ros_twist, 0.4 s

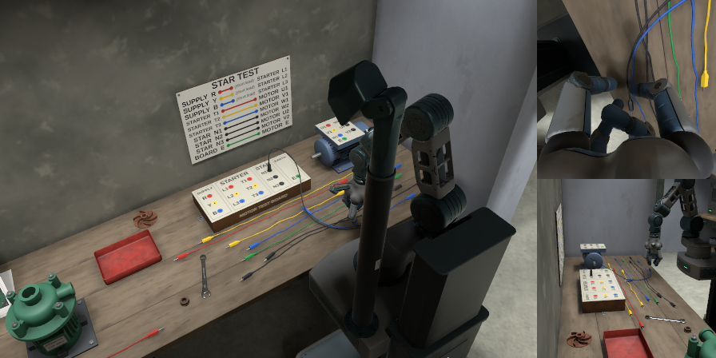R 303 -117 841, 0 -1 -100, 44 -90 1, 0, tips 0 -35 157, 20 0 158, 0 -23 99, -20 0 157. Base. Camera -532 624 2006, 67 -32 -67, -49 -87 -7

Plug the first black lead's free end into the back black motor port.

twist: {linear: {x: -0.017, y: 0.010, z: -0.003}, angular: {x: 0.01, y: 0.00, z: -0.70}}
gripper: {position: 0.000}
thumb: {thumb_x: 0.000, thumb_y: 0.000, thumb_z: 0.000}
index: {index_x: 0.000, index_y: 0.000, index_z: 0.000}
middle: {middle_x: 0.000, middle_y: 0.000, middle_z: 0.000}
ring: {ring_x: 0.000, ring_y: 0.000, ring_z: 0.000}
cmd_vel: {linear: {x: 0.000, y: 0.000}, angular: {z: 0.000}}
